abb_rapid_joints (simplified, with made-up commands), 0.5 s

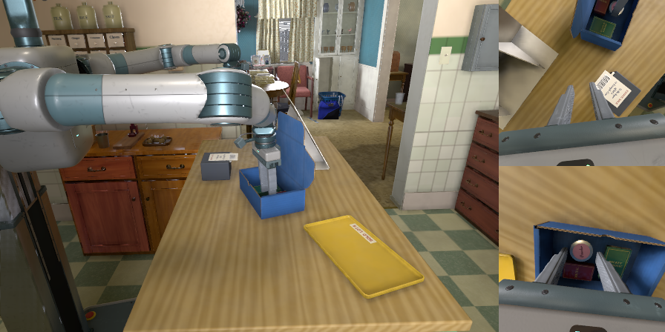R joints 91 19 -110 87 89 -69 63, 656 -63 44, 6 1 -100, -10 100 0, 62. L joints 96 50 -91 102 95 -78 -5, 643 252 209, 14 -21 -97, -83 -56 0, 34. Torso joints 752. Base. Camera 408 -941 523, 19 90 -39, 97 -22 -3
T_ROB_R: MoveAbsJ [91.3,18.9,-109.9,87.4,88.9,-68.8,63.4], v10, fine, tool0;
T_ROB_R: g_MoveTo 61.7;
T_ROB_L: MoveAbsJ [95.8,50.1,-91.2,101.7,95.3,-78.2,-4.5], v10, fine, tool0;
T_ROB_L: g_MoveTo 33.9;
Set_torso [751.6];
Set_base [0.0,0.0,0.0];

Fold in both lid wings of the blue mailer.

T_ROB_R: MoveAbsJ [101.8,27.8,-107.4,97.8,91.6,-73.0,63.6], v300, fine, tool0;
T_ROB_L: MoveAbsJ [98.0,40.2,-91.1,92.8,97.4,-84.3,-13.0], v100, fine, tool0;
Set_torso [748.8];
Set_base [0.0,0.1,0.0];
